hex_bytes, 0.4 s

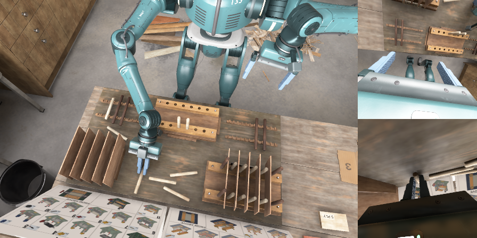R -139 841 198, -18 71 -68, 97 0 -26, 11. L 270 588 429, -17 98 -14, -95 -13 27, 110. Base. Camera 874, 0 90 44, 100 0 0

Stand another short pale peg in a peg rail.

75E8067387F984D853FFF800800800800800800000800800800
